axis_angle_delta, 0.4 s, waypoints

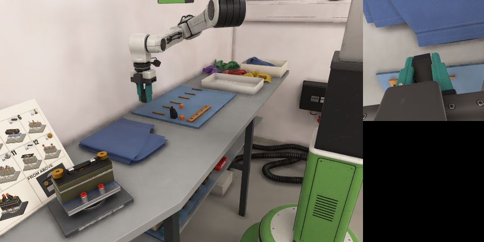R 640 101 1012, 0 -1 -100, 100 6 0, 27. Base. Camera -35 934 1397, 47 -78 -42, -86 -50 -3

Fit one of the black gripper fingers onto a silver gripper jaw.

position: -3.3 15.0 1.4; rotation: 0.00 -0.01 -1.00 7.5; gripper: 0.1
base: 0.0 0.0 0.0
